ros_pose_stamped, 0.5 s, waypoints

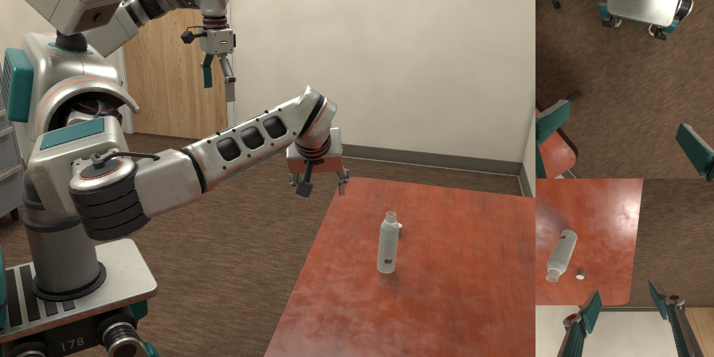R 509 -508 210, 41 45 -79, -82 56 -11, 72. L 495 -8 282, 0 0 -100, 0 100 0, 144. Camera -41 -1330 700, 42 80 -43, 89 -46 -1
right_pose: {position: {x: 0.5087, y: -0.5076, z: 0.2105}, orientation: {x: -0.460, y: 0.827, z: 0.101, w: 0.306}}
right_gripper: {position: 0.0718}
left_pose: {position: {x: 0.4949, y: -0.0083, z: 0.2820}, orientation: {x: -0.001, y: 1.000, z: 0.000, w: 0.001}}
left_gripper: {position: 0.1440}

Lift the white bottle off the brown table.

right_pose: {position: {x: 0.6376, y: -0.5622, z: 0.1837}, orientation: {x: -0.627, y: 0.778, z: 0.008, w: 0.034}}
left_pose: {position: {x: 0.4951, y: -0.0079, z: 0.2820}, orientation: {x: -0.001, y: 1.000, z: 0.000, w: 0.000}}
